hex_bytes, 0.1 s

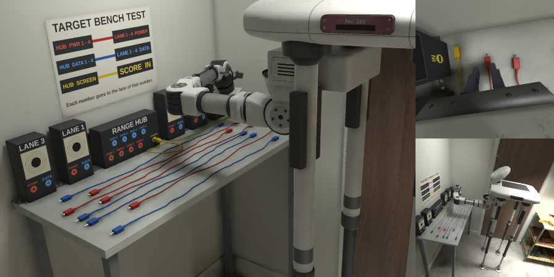R 74 550 1761, 24 90 36, 83 0 -56, 25. Base. Camera 1450, -2 35 94, 100 7 0

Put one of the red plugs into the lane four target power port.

81D80C82B7F380882CC60800800800
